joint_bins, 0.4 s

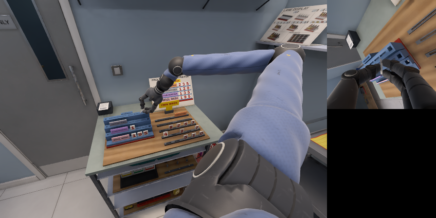R joints 23 103 -23 128 -49 -3 -69, 638 -540 1062, 57 16 -81, -79 -19 -59, 0, tips 0 -12 176, 15 10 178, -15 12 177. Torso joints 680. Base. Head -51 33. Camera 108 -79 1515, 52 -65 -55, -78 -62 0

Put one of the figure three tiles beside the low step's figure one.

100 111 174 131 91 116 152 0 128 128 128 128 128 128 128 128 128 129 128 128 128 128 128
